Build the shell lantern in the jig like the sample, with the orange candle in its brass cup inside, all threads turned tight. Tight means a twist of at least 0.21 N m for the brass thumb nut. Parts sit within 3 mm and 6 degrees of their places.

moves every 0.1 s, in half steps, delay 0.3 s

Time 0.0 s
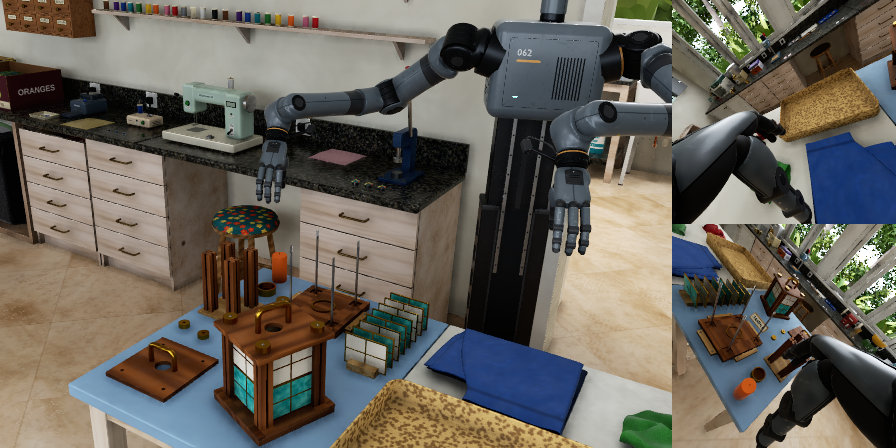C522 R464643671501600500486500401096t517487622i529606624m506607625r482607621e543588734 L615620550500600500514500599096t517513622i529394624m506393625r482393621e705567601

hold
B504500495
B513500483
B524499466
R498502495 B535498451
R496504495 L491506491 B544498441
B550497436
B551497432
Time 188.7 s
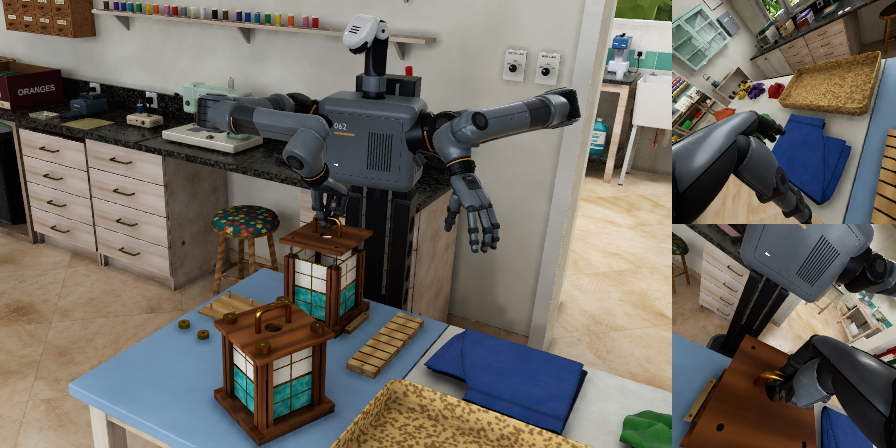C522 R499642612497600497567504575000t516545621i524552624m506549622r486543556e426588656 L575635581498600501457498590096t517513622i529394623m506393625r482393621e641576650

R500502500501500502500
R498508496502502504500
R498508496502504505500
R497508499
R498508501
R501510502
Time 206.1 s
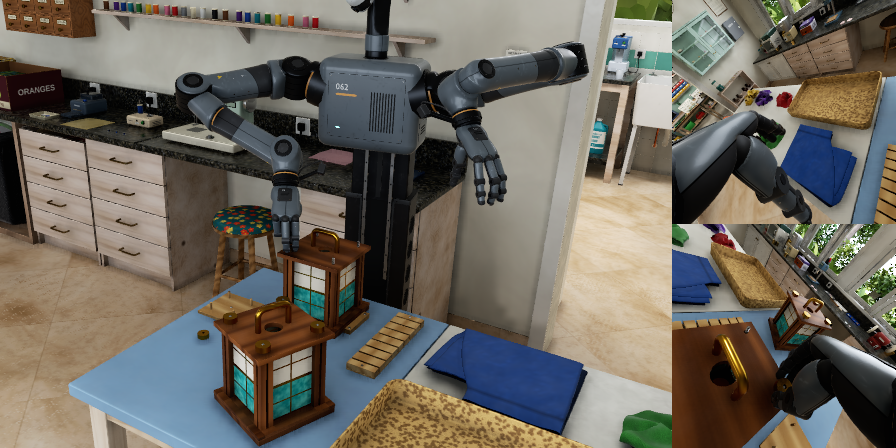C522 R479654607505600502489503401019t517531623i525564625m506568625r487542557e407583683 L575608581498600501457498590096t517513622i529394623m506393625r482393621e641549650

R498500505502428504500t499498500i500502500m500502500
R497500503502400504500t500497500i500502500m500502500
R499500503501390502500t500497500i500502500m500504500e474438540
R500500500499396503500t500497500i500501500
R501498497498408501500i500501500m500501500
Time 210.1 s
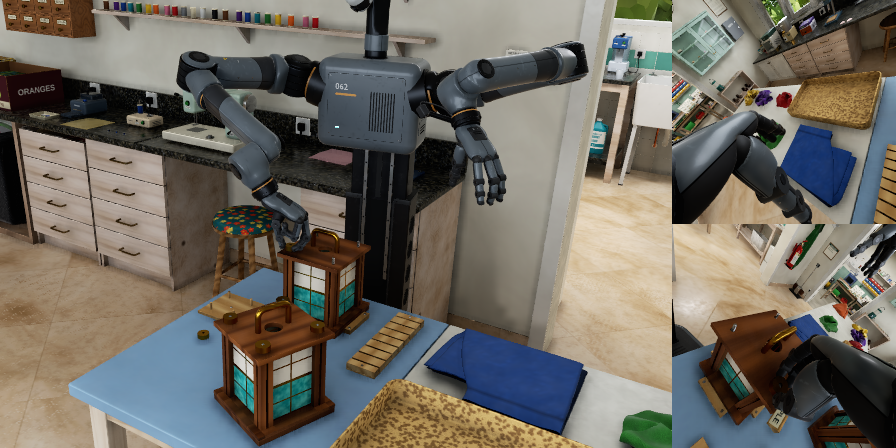C522 R478655606497600501597503478018t515529623i525566625m506561623r487541558e411564674 L575608581498600501457498590096t517513622i529394623m506393625r482393621e641548650

R507502510499544498500i499492498r500501499e478532530
R507502510499546498500t504514497i499491498m500496499e468564541
R506502508500552500500t504515496
R505502506500570500500t504516496i499490498m500496499
R507502506498588501500t504514496i499491498
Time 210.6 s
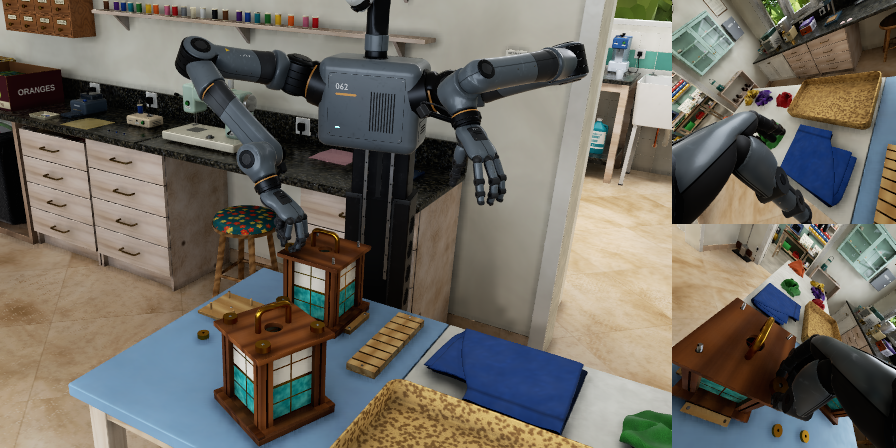C522 R478655606497600502575503434018t517529623i525565624m506561623r486542557e410559678 L575608581498600501457498590096t517513622i529394623m506393625r482393621e641548650

R506502504498600501500t504512497i499493498m500497499
R506502504497606499500t504510497m500498499
R507502501497574499500t503509498i499494499m500499500
R507502501498530501500t503508498i499495499
Rt503509498i499494499
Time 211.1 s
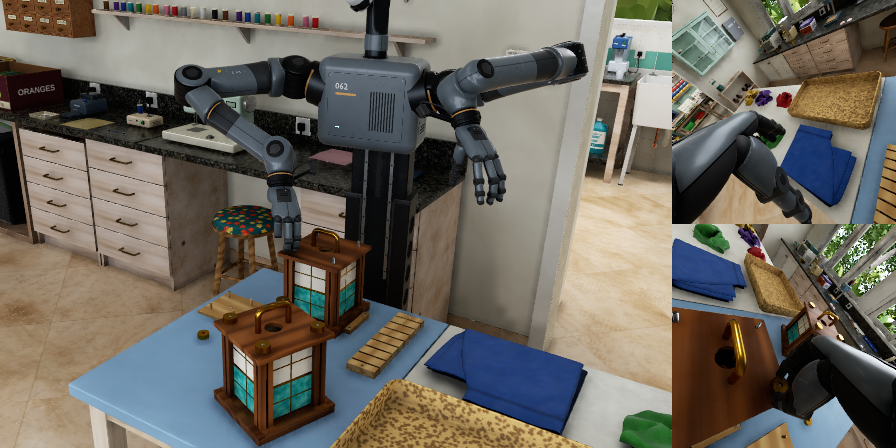C522 R478655607499600503513503401018t517529623i525566625m506562623r486543556e406578683 L575608581498600501457498590096t517513622i529394623m506393625r482393621e641548650

hold
R500500500500500500500t503508499i499495499
hold
Rt503508498
hold
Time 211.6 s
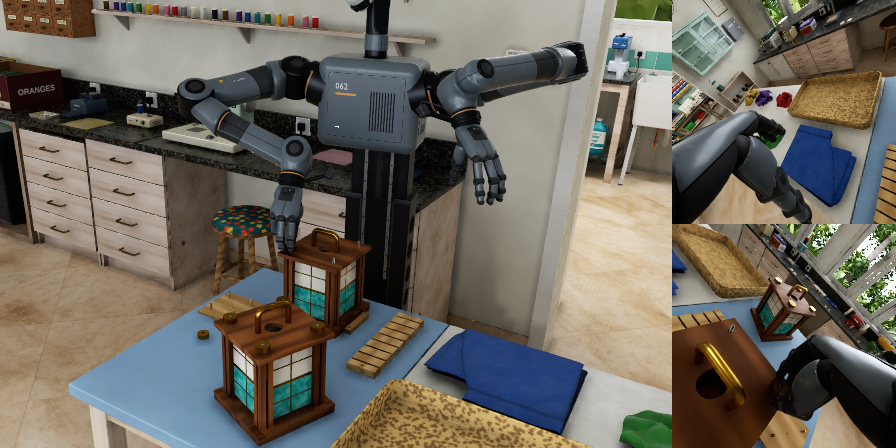C522 R478655607499600502479502402019t517529623i525565625m506562623r486543556e409584679 L575608581498600501457499590096t517513622i529394623m506393625r482393621e641548650

R500500500
hold
hold
hold
hold
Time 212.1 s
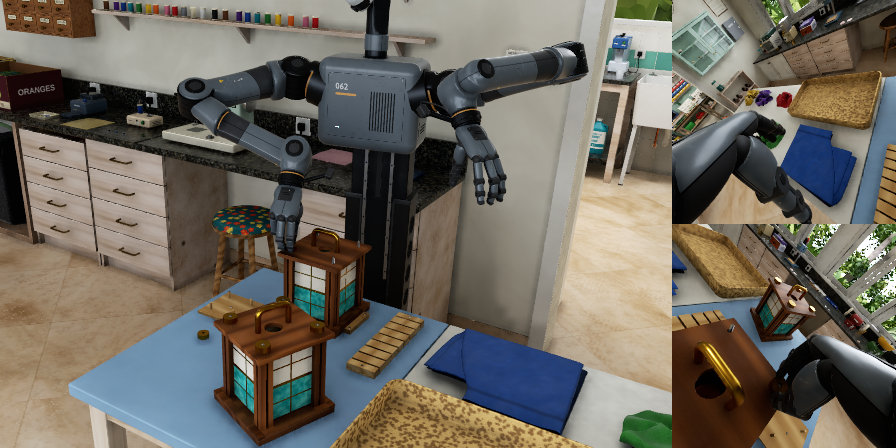C522 R478654607499600502479502402019t518528623i525566625m506562623r486543556e409584680 L575608581498600501457498590096t517513622i529394623m506393625r482393621e641548650

R504502500497498499500t501505499i500497499
R507502501497490497500t500501500i500499500m500499500
R507502501498450496500t500499500i500501500m500501500
R506502499501410497500t501498500i500502500m500502500
R503500501500400500500t501498500i500502500m500502500e486440522
R502500504500406500500t500497500i500503500m500503500
